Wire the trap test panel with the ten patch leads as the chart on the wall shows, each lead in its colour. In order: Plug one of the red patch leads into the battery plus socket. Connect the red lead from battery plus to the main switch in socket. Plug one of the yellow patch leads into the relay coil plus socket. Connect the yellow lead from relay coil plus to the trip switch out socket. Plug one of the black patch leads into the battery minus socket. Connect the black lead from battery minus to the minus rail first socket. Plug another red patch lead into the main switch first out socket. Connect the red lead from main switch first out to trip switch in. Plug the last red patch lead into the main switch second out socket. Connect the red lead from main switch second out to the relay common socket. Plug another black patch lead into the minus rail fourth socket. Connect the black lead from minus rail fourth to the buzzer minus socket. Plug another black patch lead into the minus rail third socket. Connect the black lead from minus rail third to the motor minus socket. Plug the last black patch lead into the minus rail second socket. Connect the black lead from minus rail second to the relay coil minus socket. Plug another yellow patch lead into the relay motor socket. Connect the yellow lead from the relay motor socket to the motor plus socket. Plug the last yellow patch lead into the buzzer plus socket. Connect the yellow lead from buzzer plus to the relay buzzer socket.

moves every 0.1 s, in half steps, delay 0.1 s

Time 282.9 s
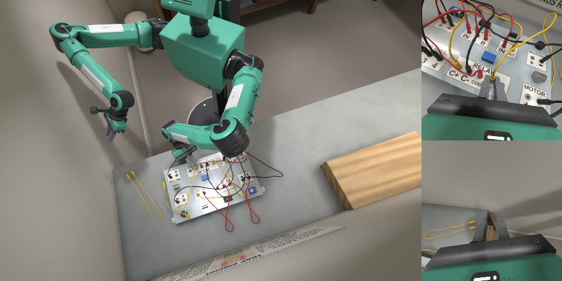C566 R361706350442571460443500582022e332645439 L455744323539569440416501446011e498648321

L502514499
hold
hold
hold
L503506501
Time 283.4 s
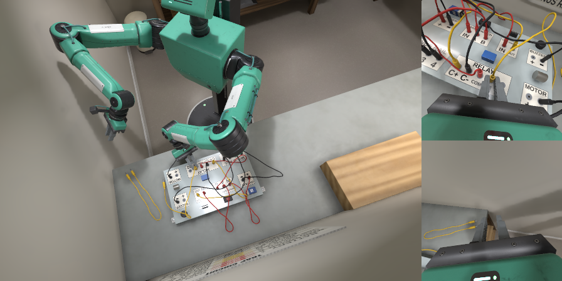C566 R360706350442571460443500582022e332645439 L455745323540569439416501446011e497649321

L503500501504500503510
L501498502504500503507
hold
L502496504
hold
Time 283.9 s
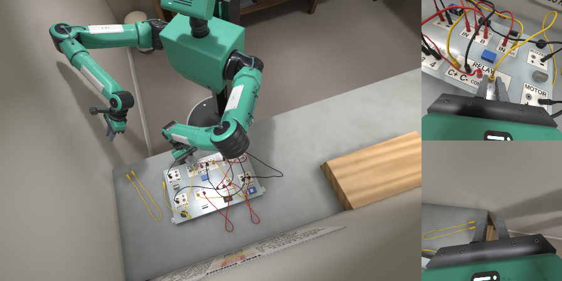C566 R360706350442571460443500582022e332645439 L455745323539570440416501446018e498649320

L501492502
L501486502
L503488501
hold
hold
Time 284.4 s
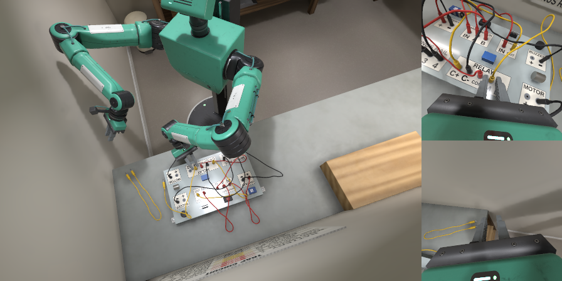C566 R360706350442571460443500582022e332645439 L455743323539570440416501446018e499648321

L500498500500500500482
hold
L501498502
hold
hold
hold
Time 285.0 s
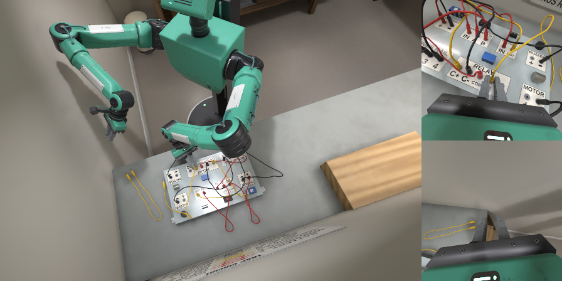C566 R360706350442571460443500582022e332645439 L455743323539571441416501446011e500648321

L501504502497500499500
L499508503495500498500e478504505
L501514502496500497500
L501518502
hold
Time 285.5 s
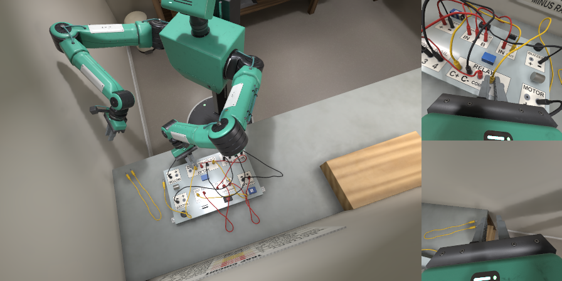C566 R361706350442571460443500582022e332645439 L455743323540567438416500446011e497647321

L501518502
hold
hold
hold
L501506502
